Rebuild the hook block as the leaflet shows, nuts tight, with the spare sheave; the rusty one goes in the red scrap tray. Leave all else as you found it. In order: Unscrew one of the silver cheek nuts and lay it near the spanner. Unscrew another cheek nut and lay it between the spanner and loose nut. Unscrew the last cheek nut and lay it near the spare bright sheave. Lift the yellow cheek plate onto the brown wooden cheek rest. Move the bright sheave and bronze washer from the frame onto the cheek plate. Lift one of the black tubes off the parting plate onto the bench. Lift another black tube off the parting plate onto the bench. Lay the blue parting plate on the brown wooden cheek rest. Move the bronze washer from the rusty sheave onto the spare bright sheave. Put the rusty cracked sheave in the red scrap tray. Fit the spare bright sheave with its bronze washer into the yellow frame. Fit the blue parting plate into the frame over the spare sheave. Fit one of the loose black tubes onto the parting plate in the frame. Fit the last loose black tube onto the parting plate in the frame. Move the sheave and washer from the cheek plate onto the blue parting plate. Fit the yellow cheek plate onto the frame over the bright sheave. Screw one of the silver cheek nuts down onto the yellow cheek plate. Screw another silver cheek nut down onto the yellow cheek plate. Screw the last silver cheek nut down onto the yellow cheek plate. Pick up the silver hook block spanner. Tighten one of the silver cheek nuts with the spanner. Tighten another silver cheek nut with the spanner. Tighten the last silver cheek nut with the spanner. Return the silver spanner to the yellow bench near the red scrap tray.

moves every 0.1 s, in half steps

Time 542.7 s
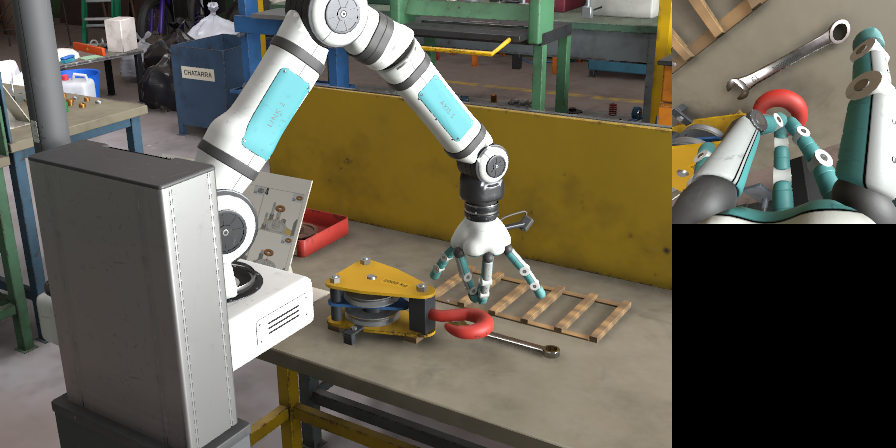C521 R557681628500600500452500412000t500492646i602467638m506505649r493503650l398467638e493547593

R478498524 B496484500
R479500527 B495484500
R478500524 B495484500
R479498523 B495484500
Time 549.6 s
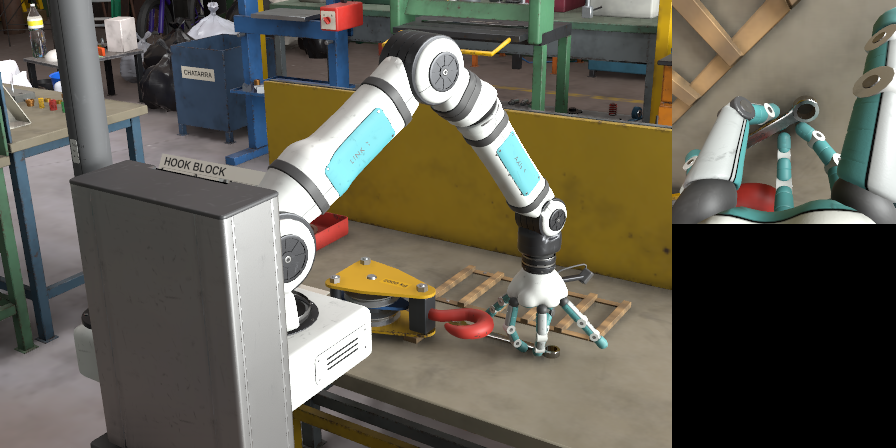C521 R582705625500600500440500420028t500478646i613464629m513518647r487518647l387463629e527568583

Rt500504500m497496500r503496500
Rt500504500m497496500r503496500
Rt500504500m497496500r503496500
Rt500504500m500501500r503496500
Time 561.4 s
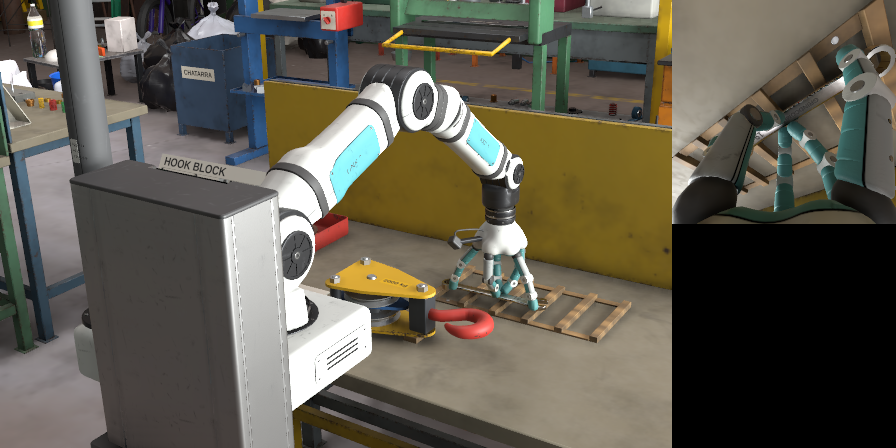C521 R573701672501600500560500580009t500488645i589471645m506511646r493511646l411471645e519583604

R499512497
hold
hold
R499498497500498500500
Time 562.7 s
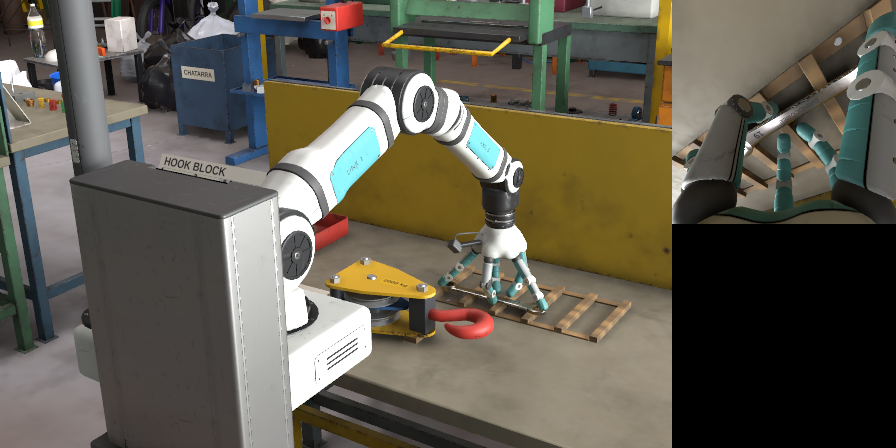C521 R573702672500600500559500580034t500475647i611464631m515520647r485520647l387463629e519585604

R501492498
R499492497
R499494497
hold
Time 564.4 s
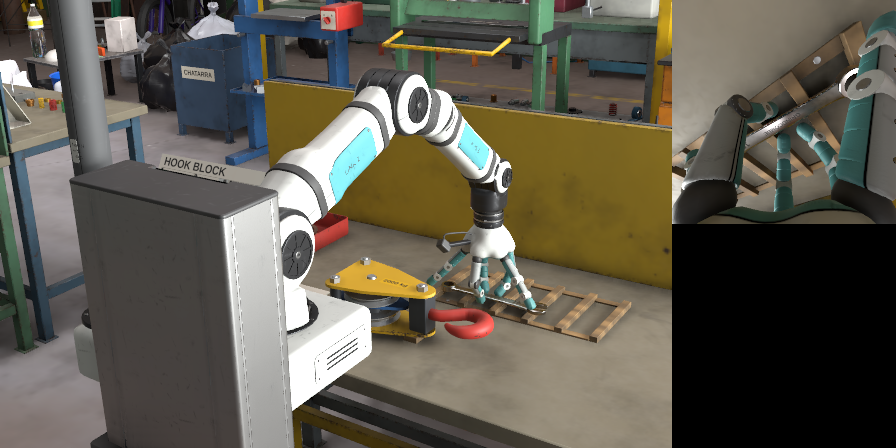C521 R568703676500600499559501581034t500475647i611464631m515521647r485520647l387463629e517586607

hold
hold
hold
Rt500503500i502499498m498496500r502497500
R499498497t500505500m497495500r503496500
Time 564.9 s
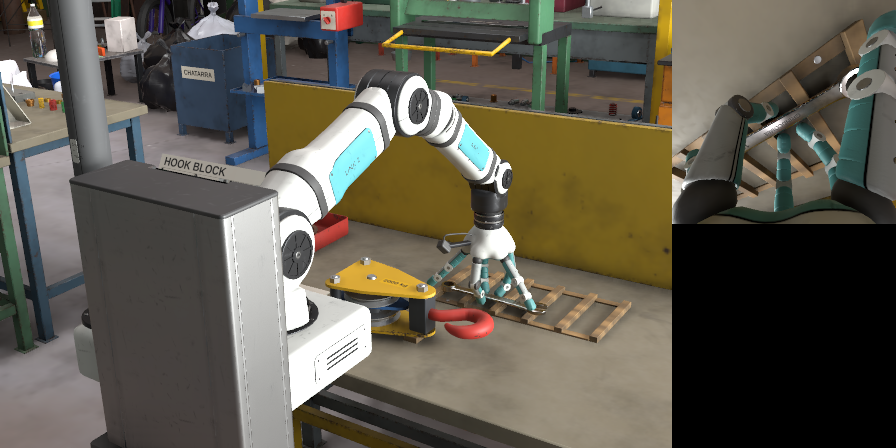C521 R568704676500600500559501581032t500476647i611464631m514519647r486519647l387463629e517586607

Rt500505500m497495500r503496500
Rt500505500m496495500r503496500
Rt500505500m496495500r503496500
Rt500505500m496495500r503496500
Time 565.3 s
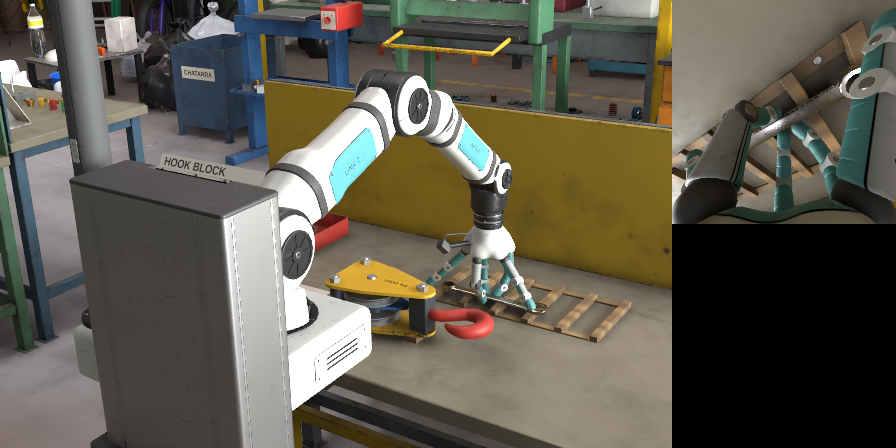C521 R568704676500600500559501581021t500481647i612463630m511515648r489515647l387463629e517586607

Rt500500499m499499499r503495500
Rt500504498m497496497r502497498l501500501
Rt500510494i498501502m495492494r505493495l504501504
R499500497t500516492i494502505m493489493r506491493l506502505
Rt500515491i492503507m493489493r506490493l506502505
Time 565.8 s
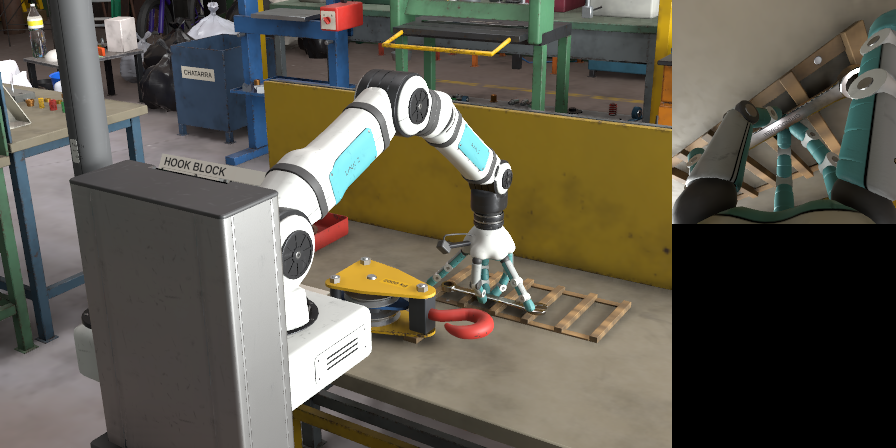C521 R568704676500600499559501581017t500482646i610464632m508513646r491513646l390464632e517586607

Rt500515492i492503506m494489494l506502505
Rt500514492i495501504m495489494l506502505
Rl506502505
Rm496488494r504490494l506502504
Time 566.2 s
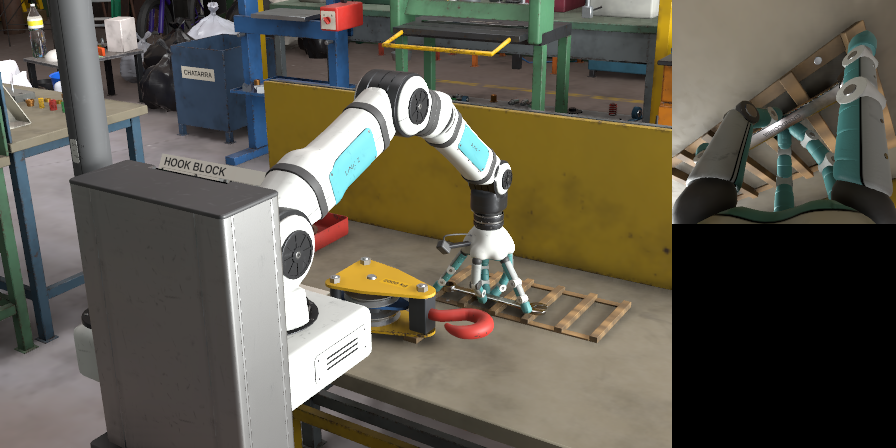C521 R568704676500600499559501581016t500483646i600467640m508513646r492513646l397467638e517586607

hold
Ri500501500
Rl504501502
Rl505502503
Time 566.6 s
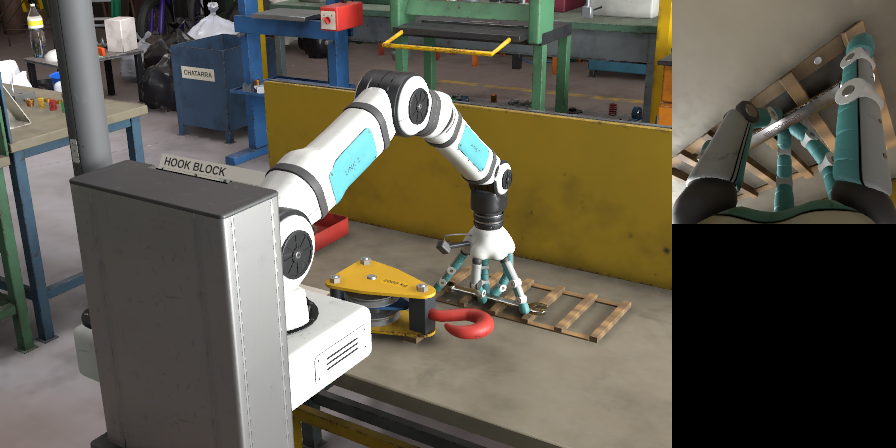C521 R568704676500600499559501581016t500483646i598469641m508513646r491513646l403468641e517586607

hold
Rm497488494r504489494l505502502
hold
Rr503489494l503501501
R501492498t500516491m496486493r504488493l502501501
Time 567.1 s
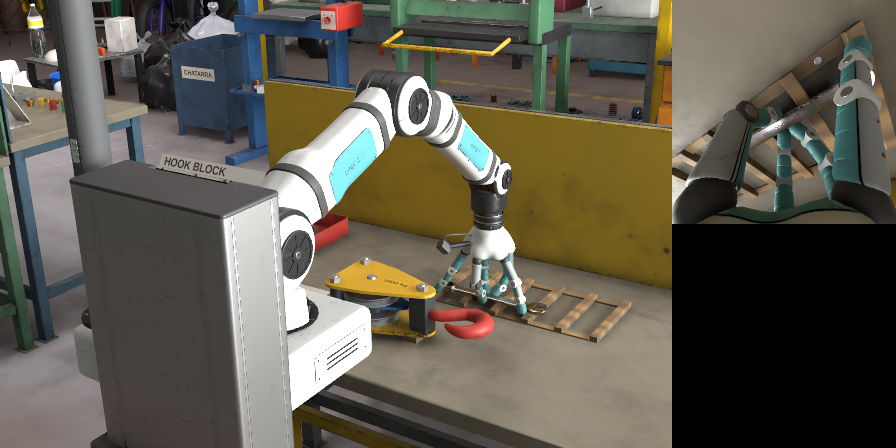C521 R568704676500600499559501581016t500483646i597469642m508513646r491513646l409471644e517586607

R499484497t500517490m496486492
R499478497r505487493
R499478497
R501482498
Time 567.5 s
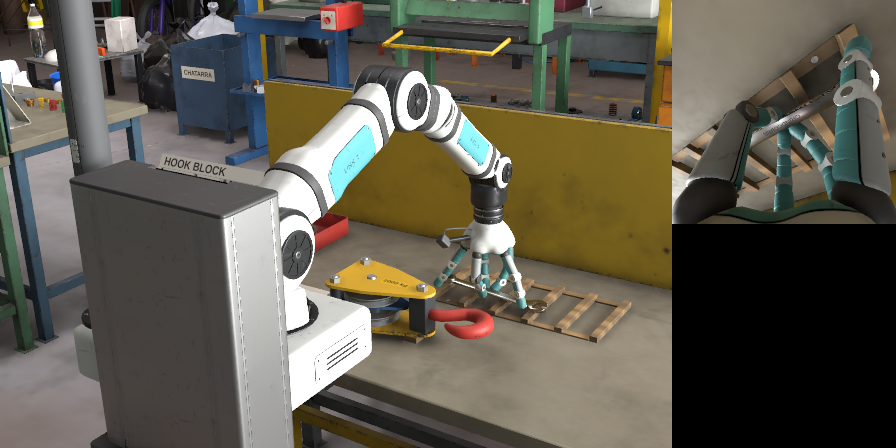C521 R568700676500600500559501581016t500483646i597469642m508512646r491513646l410471645e517584606

hold
hold
hold
R499486497m497486493r504487492
R499476497
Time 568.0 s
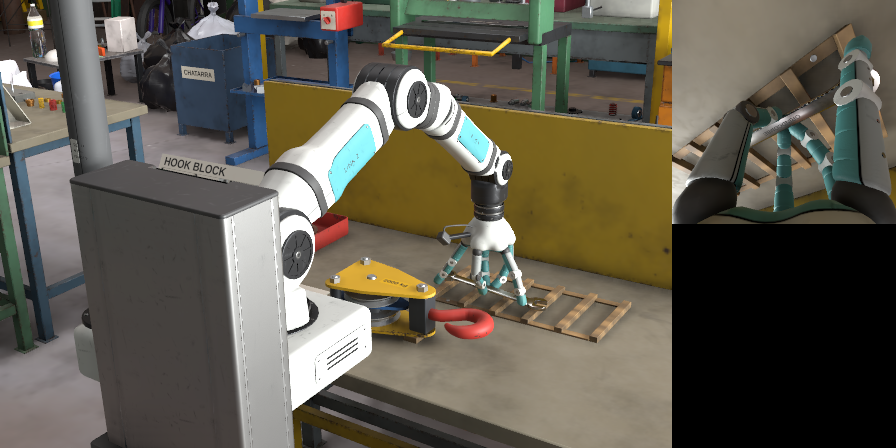C521 R568699676500600500559501581016t500483646i597469642m508512646r491513646l410471645e516583606

R499472497
R499476497
R501484498
Rm498486493r503487493
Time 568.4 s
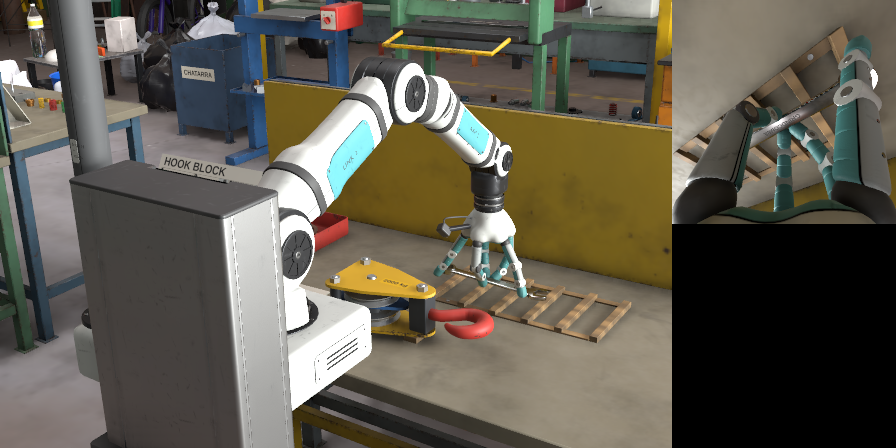C521 R568695676500600500559501581016t500483646i597469642m508512646r491513646l410471645e516581605

hold
hold
hold
R498478496500504500500
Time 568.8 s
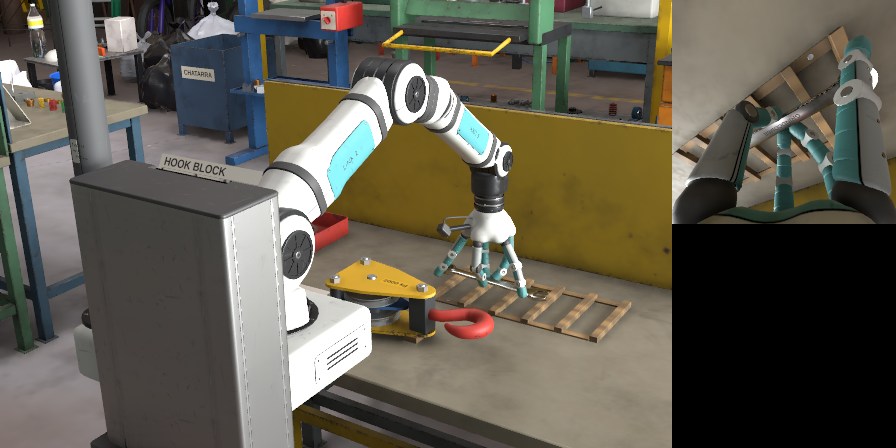C521 R568695676499600499559501581016t500482646i597469642m509512646r491513646l410471645e516581605

R493458496500514500500
R481442496501532498500
R472438497500552500500r502486493
R463438496500570500500
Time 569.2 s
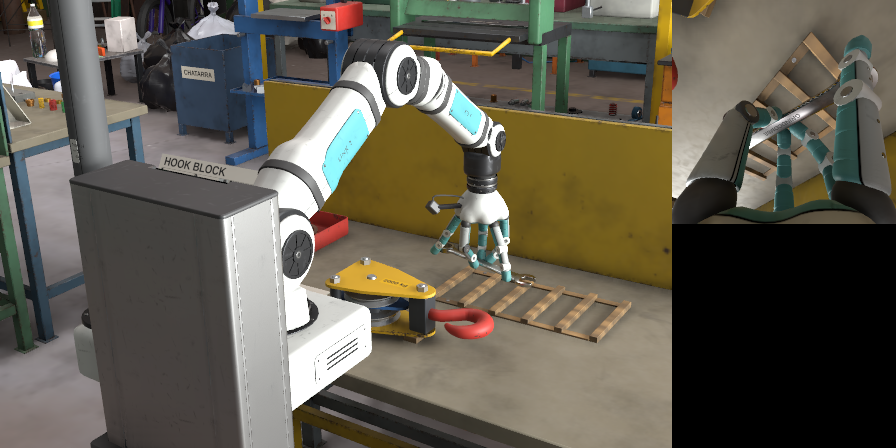C521 R563683676500600500580500560016t500482646i597469642m509512646r491512646l410471645e512573602

R456444495500580500500
R452452495500586500500
R452460495499588502500
R454470496499588502500
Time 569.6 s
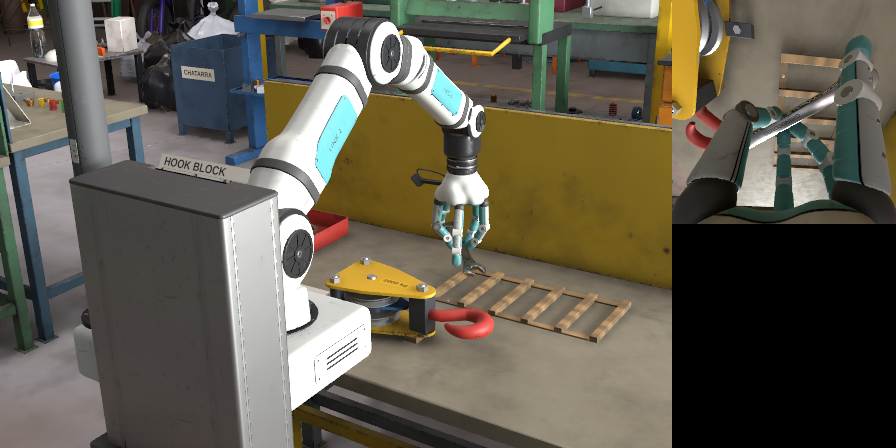C521 R553674675500600500600500500016t500482646i597469642m509512646r491512646l410471645e506564599

R456482495500586500500
R464500495500570500500
R473516495499550502500
R486526496499528502500t500518489m499486494r502486493
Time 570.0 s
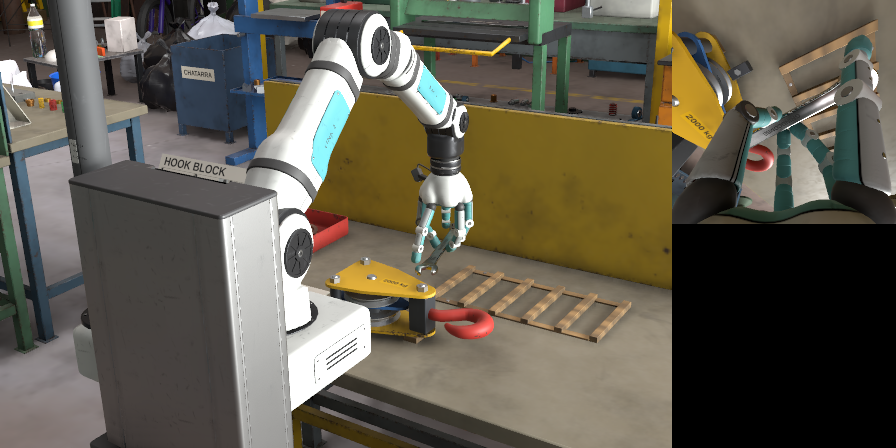C521 R546675675500600500590500455016t500482647i597469642m509512646r491512646l410471645e502561598

R495530497500510500500
R499528497
R499522497
hold
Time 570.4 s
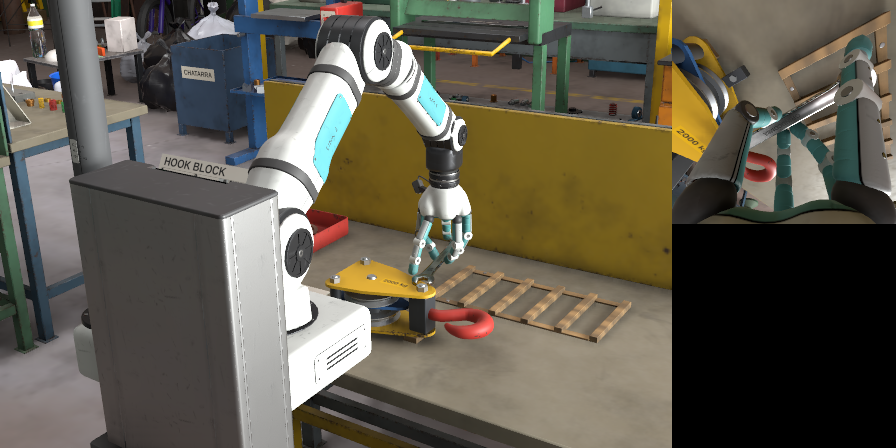C521 R546681675500600500589500454016t500482646i597469642m509512646r491512646l410471645e503563600

R500500496
hold
hold
R501496498
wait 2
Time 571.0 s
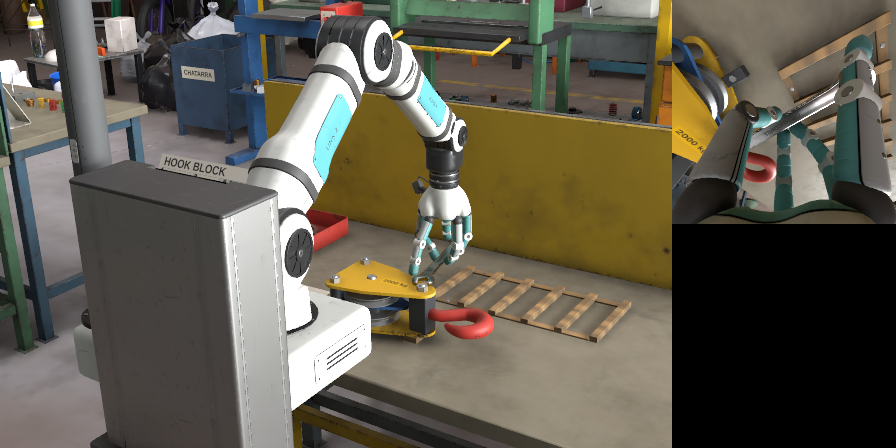C521 R546681675500600500589500454016t500482646i597469642m509512647r491512646l410471645e503563600

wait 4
Rt500519489r501486494
hold
hold
R502498492
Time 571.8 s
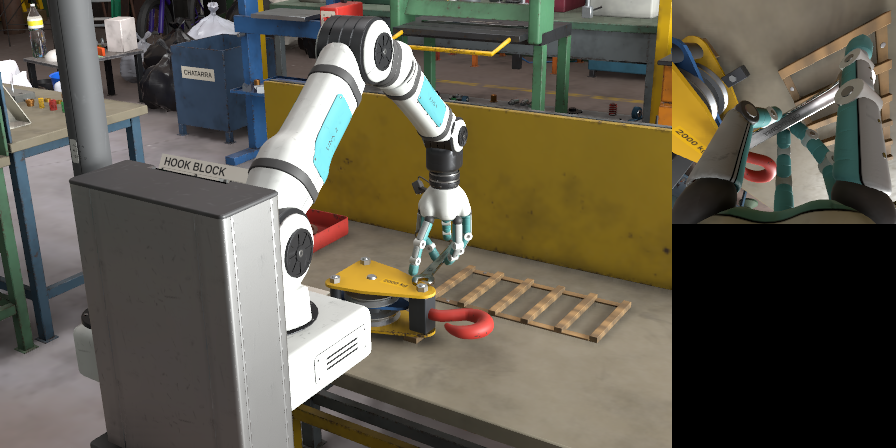C521 R546681675500600500589500454016t500482647i597469642m509512647r491512646l410471645e503563600

R504498486
R499496486
R495496492502498501500
R488498497500494500500
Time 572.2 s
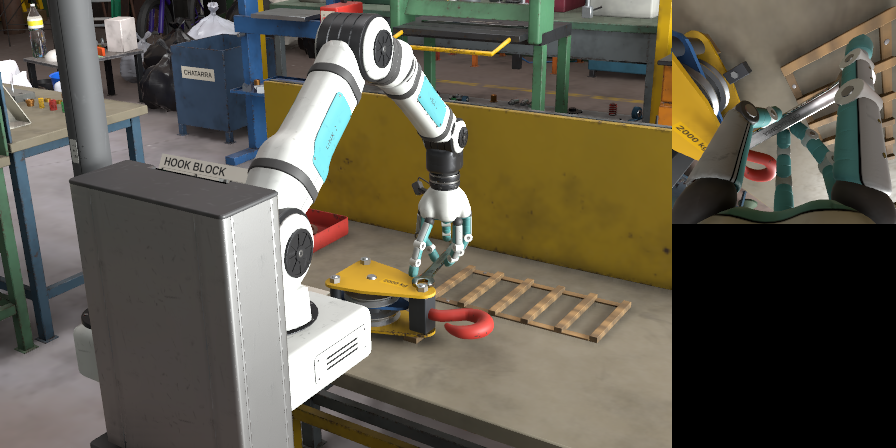C521 R545681673499600500589501455016t500482647i598469642m509512647r490512646l410471645e503562599

R482498499500490500500
R478496501500488500500
R478496501500484500500
R477498503500480500500
